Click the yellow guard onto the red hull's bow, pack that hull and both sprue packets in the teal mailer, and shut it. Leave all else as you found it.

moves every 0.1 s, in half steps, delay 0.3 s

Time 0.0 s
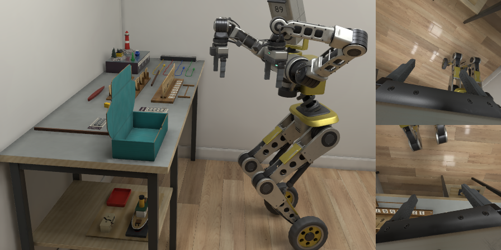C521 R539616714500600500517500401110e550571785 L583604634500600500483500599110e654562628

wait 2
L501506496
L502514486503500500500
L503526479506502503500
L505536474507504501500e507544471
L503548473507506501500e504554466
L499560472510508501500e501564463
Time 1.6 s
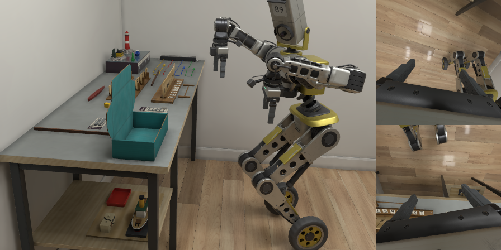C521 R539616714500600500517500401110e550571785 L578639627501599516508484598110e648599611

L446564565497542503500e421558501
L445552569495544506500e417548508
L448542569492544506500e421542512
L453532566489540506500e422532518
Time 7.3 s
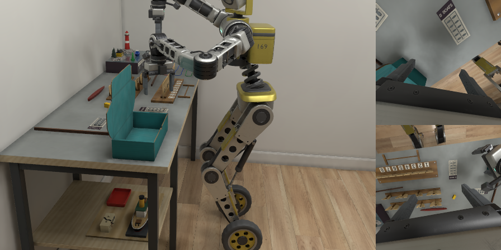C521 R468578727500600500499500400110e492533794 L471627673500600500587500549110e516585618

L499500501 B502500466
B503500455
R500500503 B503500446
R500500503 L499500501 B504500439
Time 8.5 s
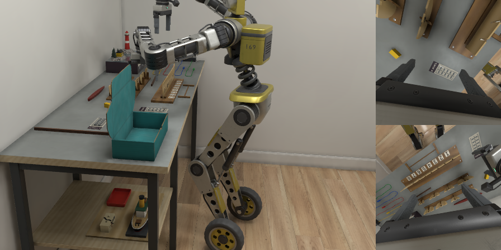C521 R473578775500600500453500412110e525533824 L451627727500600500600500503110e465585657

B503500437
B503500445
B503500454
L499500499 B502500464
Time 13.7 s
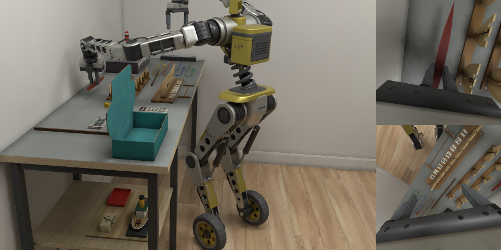C521 R489578805500600500426500432110e554533834 L387639753504597525599500485021e443586696

L500392500e495458514
L501394501
L500392500
L499390501
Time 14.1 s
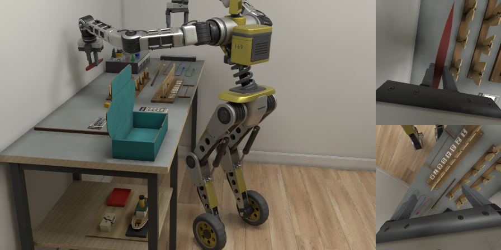C521 R489577805500600500427500432110e554533833 L387612753504597526599500485021e441574697

L499392501
L501400501
L503438500
L500480500
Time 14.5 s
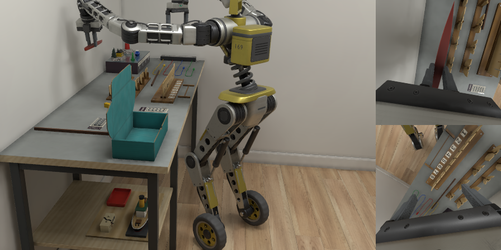C521 R489578805500600500426500432110e554533833 L387588753504597526599500485021e441563705

hold
hold
L500500500
hold
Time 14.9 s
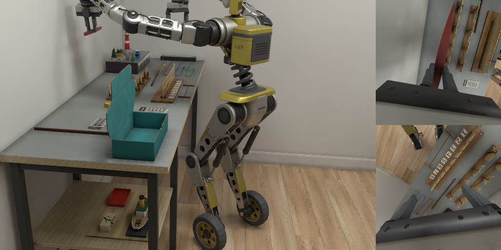C521 R489578805500600500427500432110e554533833 L388577753504597525599500485021e441558709

hold
L500500500
hold
B496500500
B490500500
B483500500
B477500500
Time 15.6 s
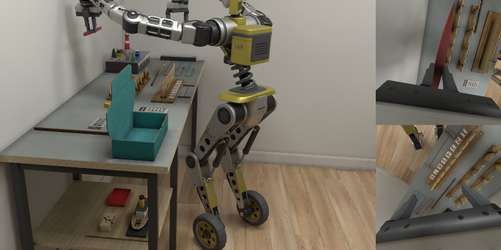C521 R489578805500600500426500432110e554533833 L387577753504597525599500485021e441558709

B470500500
B464500500
B458500500
B452500500
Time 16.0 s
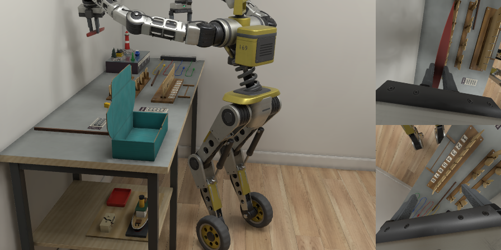C521 R495578799500600500426500432110e559533829 L393577747504597525599500485021e446558704

B447500500
B443500500
B439500500
B436500500
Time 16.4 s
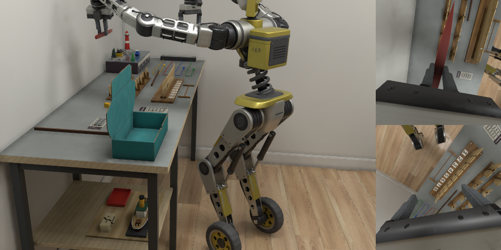C521 R510578782500600500426500432110e575533811 L408577730504597525599500485021e462558686

B433500500
B431500500
B429500500
B428500500
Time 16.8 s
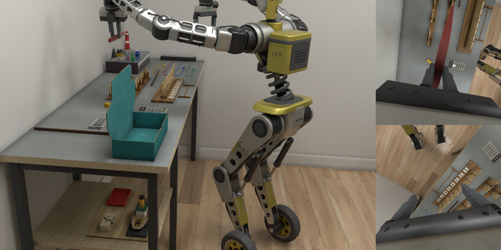C521 R529578762500600500426500432110e594533790 L427577710504597525599500485021e481558666

B428500500
B428500500
B429500500
B431500500
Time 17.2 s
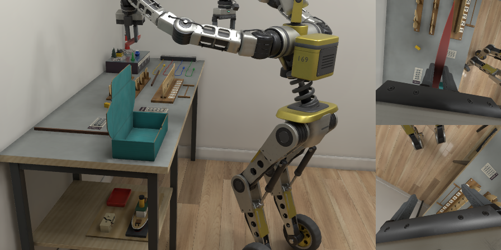C521 R550578739500600500426500432110e615533767 L448577687504597525599500485021e502558643

B434500500
B437500500
B440500500
B444500500
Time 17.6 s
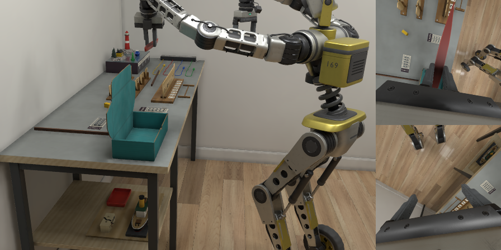C521 R571577716500600500426500432110e636533745 L469577664504597525599500485021e523558620

B449500499
B455500499
B460500500
B466500501
